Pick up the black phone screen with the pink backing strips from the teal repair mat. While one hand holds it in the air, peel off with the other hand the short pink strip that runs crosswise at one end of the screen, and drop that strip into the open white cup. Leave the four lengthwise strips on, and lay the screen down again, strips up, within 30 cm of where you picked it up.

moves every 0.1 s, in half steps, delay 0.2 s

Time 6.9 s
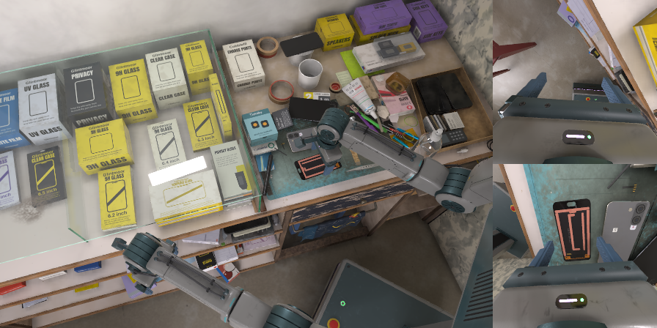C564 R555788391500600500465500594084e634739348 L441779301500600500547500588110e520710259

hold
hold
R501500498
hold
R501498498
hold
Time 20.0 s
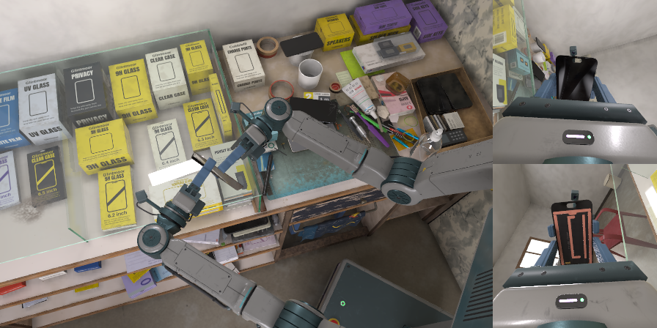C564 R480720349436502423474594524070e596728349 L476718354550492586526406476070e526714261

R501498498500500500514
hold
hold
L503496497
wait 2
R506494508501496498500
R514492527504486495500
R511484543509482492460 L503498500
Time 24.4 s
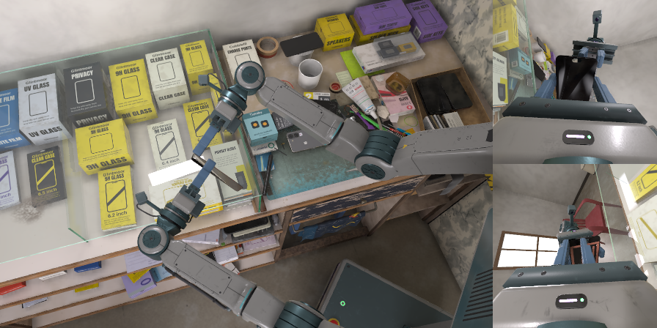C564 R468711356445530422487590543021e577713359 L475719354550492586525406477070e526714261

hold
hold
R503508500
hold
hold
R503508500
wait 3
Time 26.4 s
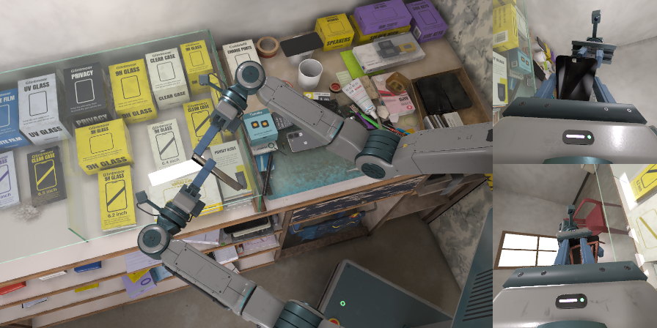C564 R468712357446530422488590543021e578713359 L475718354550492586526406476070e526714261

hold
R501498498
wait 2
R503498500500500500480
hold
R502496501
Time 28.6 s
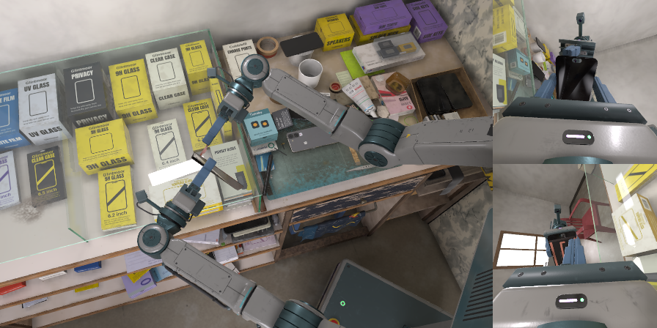C564 R472719369446531422488589543000e580712367 L476718354550492586526406476070e526714261

hold
hold
hold
hold
R520516532508504491500
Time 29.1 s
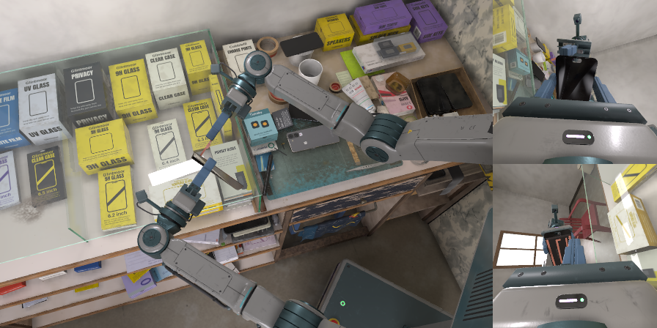C564 R473721372446531422488589543000e581712369 L476718354550492586526406476070e526714261

R538534567517506483500
R555548597522508477500
R560552606524508473500
R565550607524508473500
R566548606524510473500
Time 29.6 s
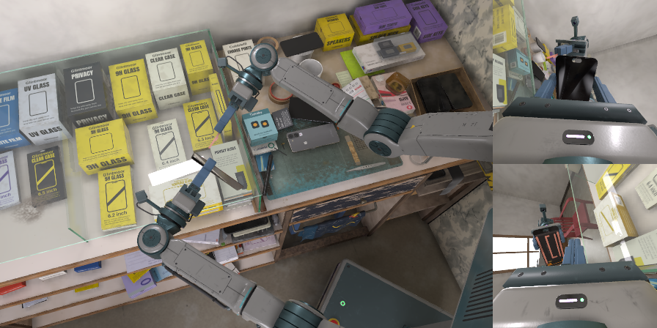C564 R480727385447544428500585552000e586711376 L476718354550492586526406476070e526714261

R569546605524510473500
R570544607523512472500
R572542608524512471500
R573540606524512471500
R574538605524514471500
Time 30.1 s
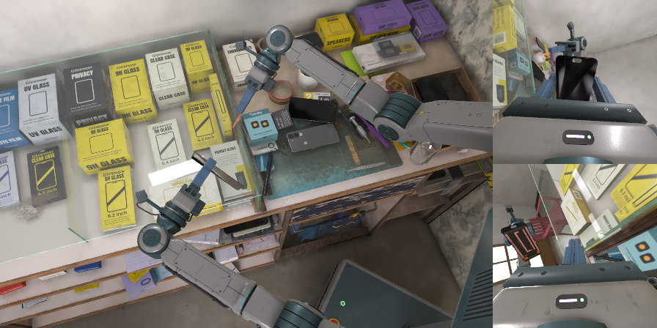C564 R494737407453565440519574565000e592709385 L476718354550492586526406476070e526714261

R577536605523514472500
R578534603523516472500
R581532603524516471500
R584530603524518471500
R584530603524518471500
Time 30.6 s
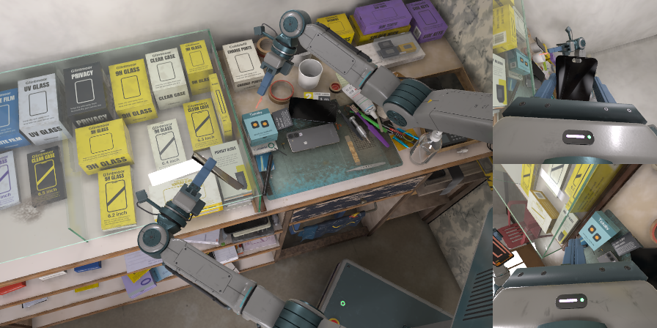C564 R509746428462582456540557572000e599707393 L476718354550492586526406476070e526714261

R587528602524518471500
R588526601524518471500
R589524599525518469500
R592524599527518470500
R595522596527518470500
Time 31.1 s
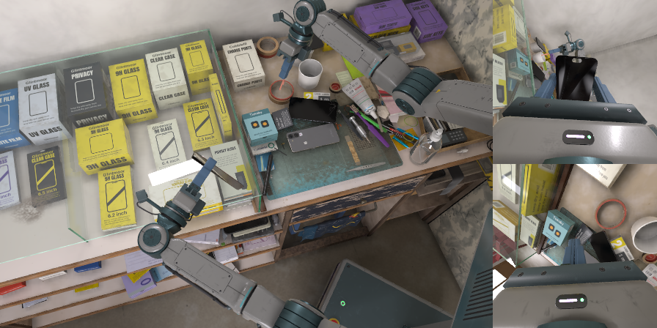C564 R526752450476594474558535573000e604704399 L476718354550492586526406476070e526714261

R596522597528518469500
R597522593528518469500
R591520588530516470500
R567512560521512478500
R539504532
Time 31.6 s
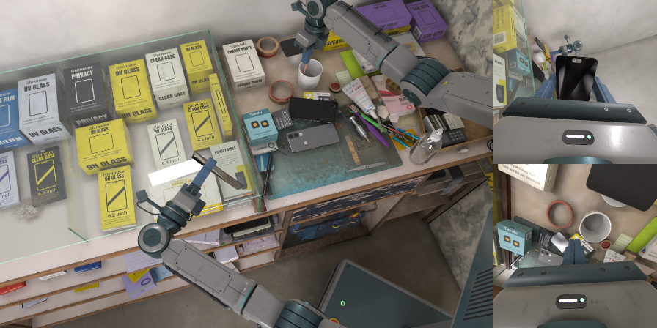C564 R545758469495600495572507569000e608701404 L476718354550492586526406476070e526714261

hold
hold
R500496497503500500500
hold
hold
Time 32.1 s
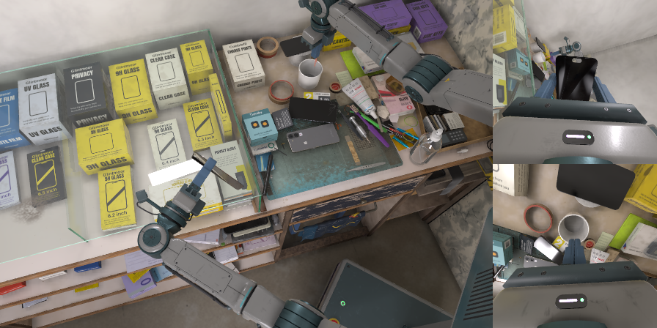C564 R550759474501600499574500567000e609701405 L476718354550492586526406476070e526714261

hold
hold
hold
R502494494
hold
hold
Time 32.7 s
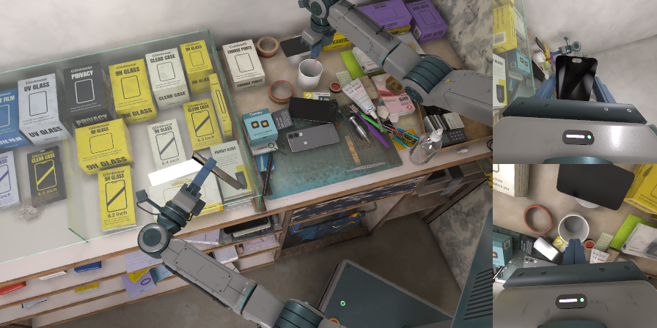C564 R550759474501600500574499567000e609701404 L476718354550492586526406476070e526714261

hold
R501496496
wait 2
R498528496
R495560496499500502500
R495584496
R497584497499500502524
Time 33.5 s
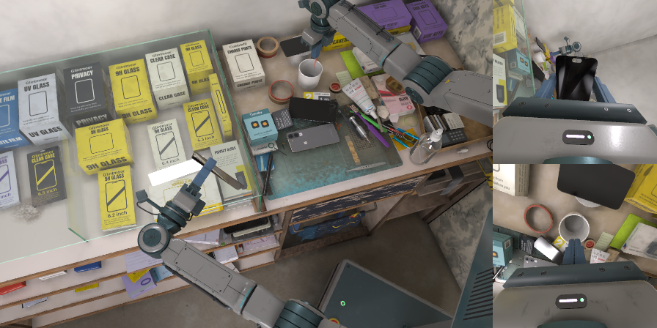C564 R550761473501600500574499567000e608701404 L476718354550492586526406476070e526714261

R501566496
R501542496
R504518495
hold
hold
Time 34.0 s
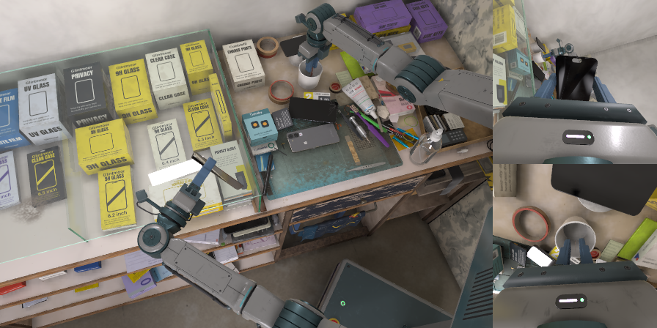C564 R549775473500600499574501567024e603699403 L476718354550492586526406476070e526714261

hold
hold
R501496496
R501496496
hold
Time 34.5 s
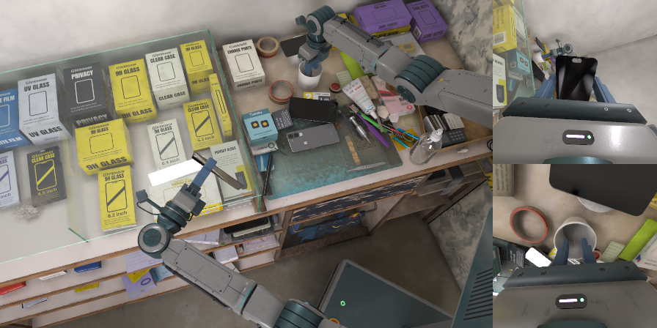C564 R549776473500600499574501567024e603699403 L476718354550492586526406476070e526714261

hold
hold
hold
hold
hold
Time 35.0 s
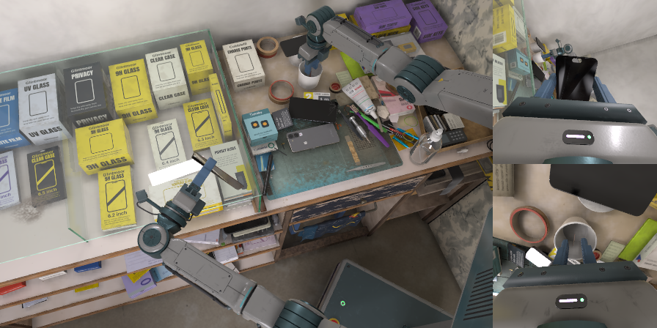C564 R549776473500600499574501567024e603699403 L476718354550492586526406476070e526714261

hold
hold
hold
hold
hold
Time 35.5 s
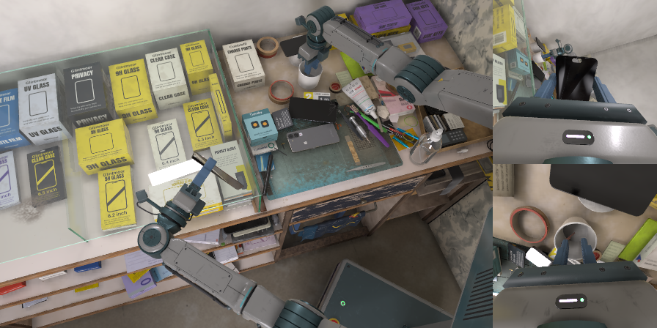C564 R549776473500600499574501567024e603699403 L476718354550492586526406476070e526714261

hold
hold
R503454497
R498414493500500500540
R484396479495498506540
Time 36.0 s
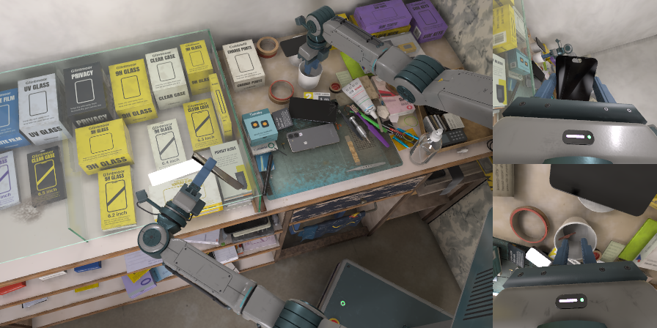C564 R549776473500600499574501567024e603699403 L476718354550492586526406476070e526714261

R467406458489496514540
R446432433481492523540
R429450413474490528540
R417462399471486533536
R415466392468484533500
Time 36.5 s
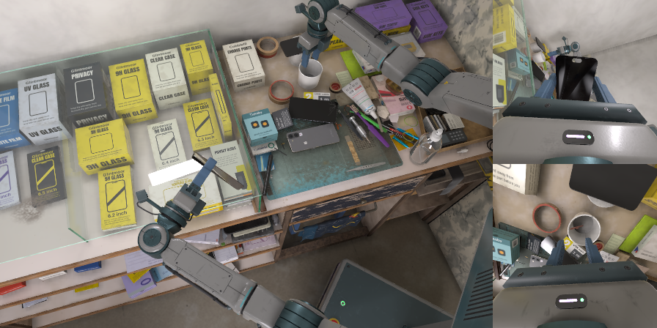C564 R543759467492599493572511569062e608703402 L476718354550492586526406476070e526714261

R416466387469482534500
R419464384469482534500
R423464380471482533500
R427464378471480533500
R428462376471480533500
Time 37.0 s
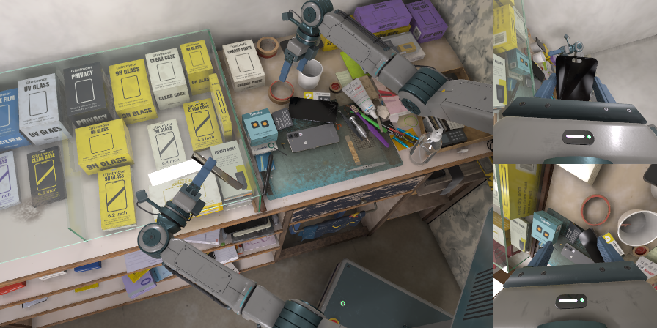C564 R528754448474593473560538571087e607706399 L476718354550492586526406476070e526714261

R431460376471480533500
R434458376471480533500
R437458376471480533500
R439456375471482533500
R442454375471482533500
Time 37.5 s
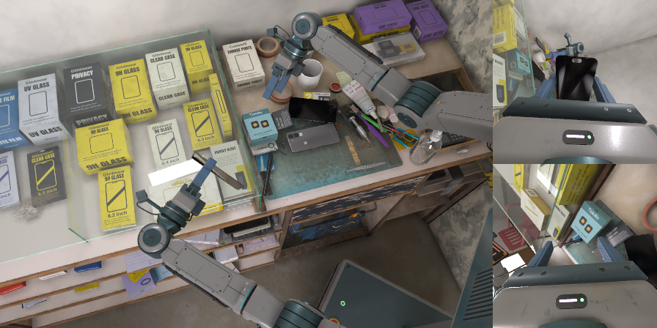C564 R513747424460577451539563567087e605711392 L476718354550492586526406476070e526714261

R446452373471482533500
R449448373471482533500
R452446373468484533500
R453442374468486533500
R458440375468486533500
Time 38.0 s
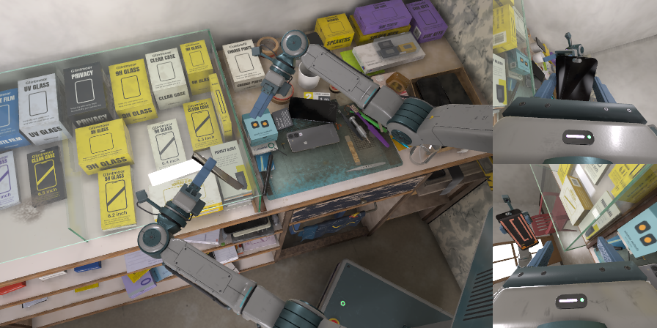C564 R500737396451553430512583555087e600717381 L476718354550492586526406476070e526714261

R461438377468488533500
R462436379468488533500
R464436380468490533500
R460450382473492527500
R459466389480496518500
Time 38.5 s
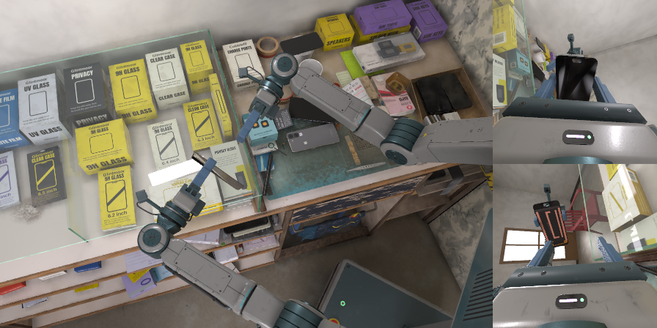C564 R491725371450524417487593535087e595722368 L476718354550492586526406476070e526714261

R468480419490498510500
hold
R494494485
hold
hold
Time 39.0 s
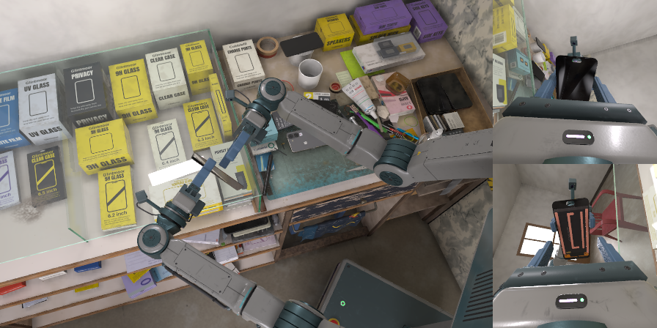C564 R484720355450509414476594524087e591723359 L475718354550492586526406476070e526714261

hold
hold
hold
R503498500
hold
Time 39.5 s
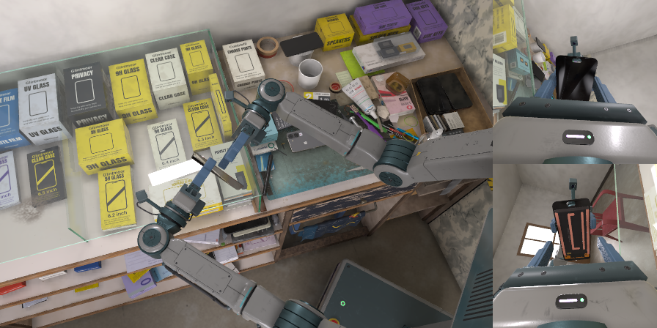C564 R484720354450509414476594524087e591723359 L476718354550492586526406476070e526714261

hold
R491500482499500502497
R483500468
R476500460
R481498464
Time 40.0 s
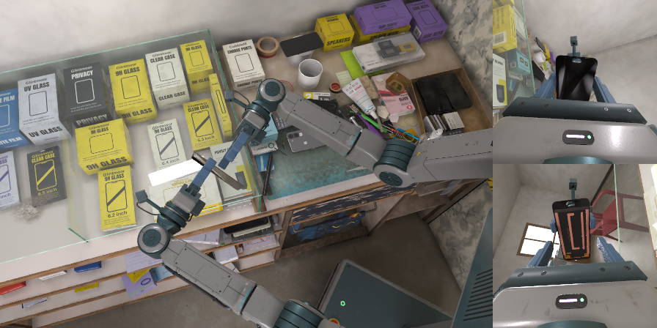C564 R483720354450509414476594524087e590723357 L476718354550492586526406476070e526714261

R489498476
hold
hold
R503496500499500502460
R501496498499500502460
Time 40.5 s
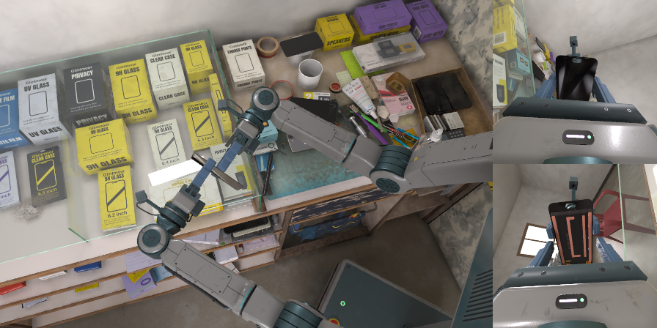C564 R480721348450509414476594523084e588723354 L475718354550492586526406476070e526714261

R501498498500500500460
hold
R501498498500500500460
R503498500500500500490
R503498500500500500490
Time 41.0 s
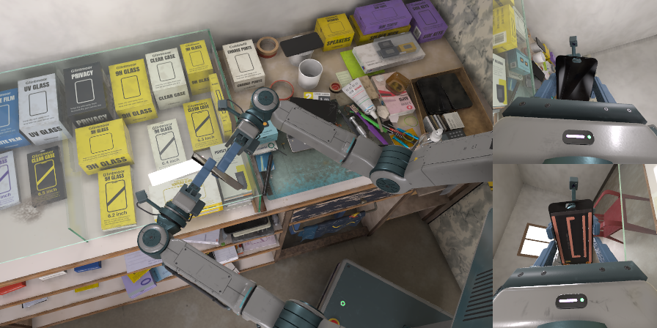C564 R480721348450508414475594523070e588723354 L476718354550492586526406476070e526714261

R503498500500500500490
hold
hold
hold
hold
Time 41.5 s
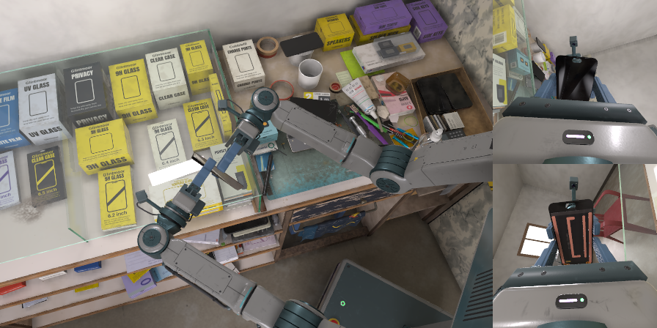C564 R480721348450508414475594523070e588723354 L476718354550492586526406476070e526714261

hold
L503496497500500500522
hold
hold
hold
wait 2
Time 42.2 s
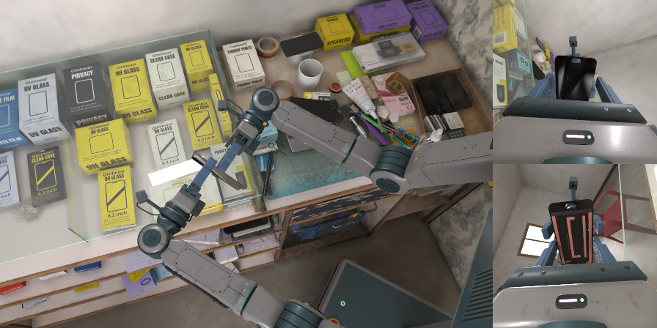C564 R480721348450508414475594523070e588723354 L476718354550492586526406476092e526714261

R515494513503498503500 L496498489
R539490537505496504500 L484500469
R569492554512492505500 L472502446
R595494555519486508500 L465504430
R611500542528482510500 L465502430
R617510531534478509500 L468502438
